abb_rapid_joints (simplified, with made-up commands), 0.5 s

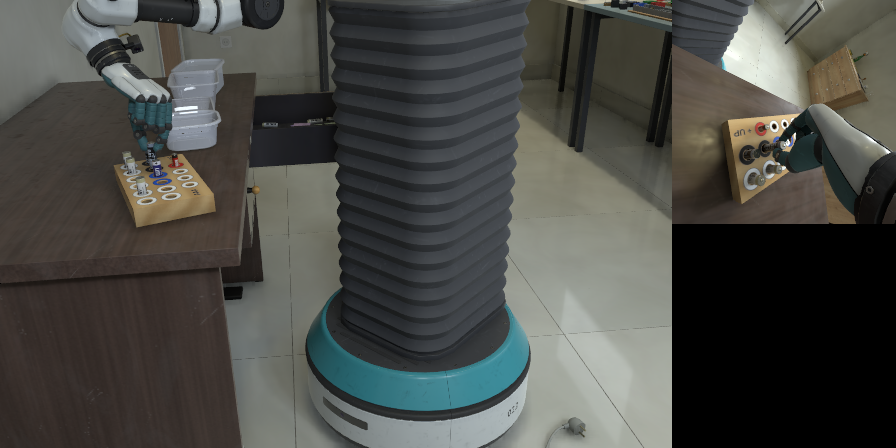R joints 46 5 57 43 -105 -111, 561 -167 810, 19 9 -98, -40 92 0, 2, tips 17 35 124, 16 60 125, 7 44 66, -10 42 58, -21 40 53. Torso joints 343. Base. Camera 1106 797 1141, -65 -63 -42, -68 73 -3
MoveAbsJ [46.0,4.6,57.2,43.0,-105.3,-110.6], v10, fine, tool0;
g_MoveTo 2.5;
Set_thumb [16.6,34.5,124.2];
Set_index [15.6,60.1,125.0];
Set_middle [6.5,43.9,65.7];
Set_ring [-9.9,41.7,58.5];
Set_little [-21.4,40.4,53.2];
Set_torso [343.3];
Set_base [0.0,0.0,0.0];

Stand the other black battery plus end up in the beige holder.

MoveAbsJ [46.0,4.6,56.8,42.9,-105.0,-110.8], v10, fine, tool0;
g_MoveTo 0.0;
Set_thumb [16.7,38.0,123.2];
Set_index [16.6,55.0,124.0];
Set_middle [6.5,44.0,65.9];
Set_ring [-9.9,41.7,59.5];
Set_little [-21.4,40.4,54.2];
Set_base [-0.1,0.1,0.0];
